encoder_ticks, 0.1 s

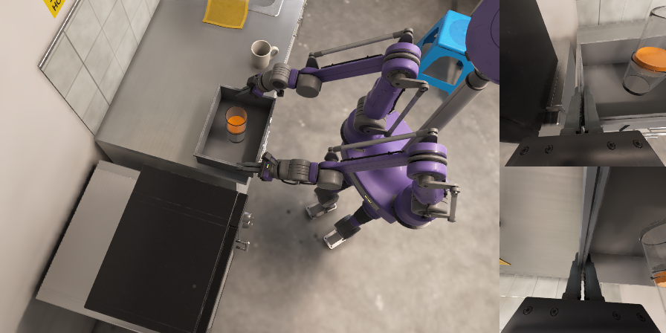R joints 43 -1 128 3 48 1, 341 -514 64, 44 -43 -79, 70 72 0, 4. L joints -38 21 134 10 27 165, 486 -242 76, 62 -60 -50, -70 -72 0, 4. Torso joints 322. Camera 722 197 1423, -19 -29 -94, -88 48 3
2538,2041,3509,2079,2597,2062,4,1621,2292,3575,2157,2352,3930,4,322

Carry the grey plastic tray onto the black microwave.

2538,2041,3509,2080,2597,2060,0,1621,2292,3575,2156,2352,3930,0,322
